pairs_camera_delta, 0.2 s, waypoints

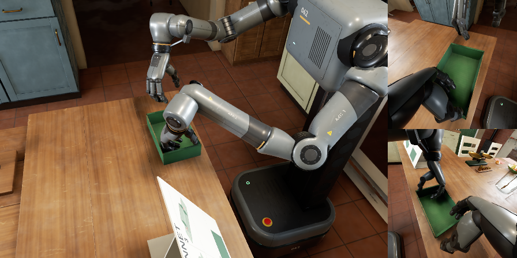R -83 -130 1092, 33 66 68, -57 71 -42, 62, tips 17 8 124, 27 86 125, 6 86 125, -16 86 121. L -27 41 1024, 49 49 73, 84 -5 -53, 46, tips 17 -15 123, 26 -76 125, 6 -79 125, -15 -75 121. Base. Camera 799, 3 -72 -70

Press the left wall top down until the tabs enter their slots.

R: position x=+0 y=-11 z=+4 rotation rx=+0.8 ry=+0.6 rz=-1.7 grip=+6 thumb thumb_x=+0 thumb_y=-4 thumb_z=+0 index index_x=+0 index_y=+4 index_z=+0 middle middle_x=+0 middle_y=+4 middle_z=+0 ring ring_x=+0 ring_y=+4 ring_z=+0 | L: position x=+1 y=-14 z=-14 rotation rx=-0.1 ry=-0.3 rz=+0.5 grip=+7 thumb thumb_x=+0 thumb_y=+2 thumb_z=+0 index index_x=+1 index_y=-6 index_z=+0 middle middle_x=+0 middle_y=-3 middle_z=+0 ring ring_x=-1 ring_y=-6 ring_z=+0 | base forward=+0 left=+0 turn_left=+0.0
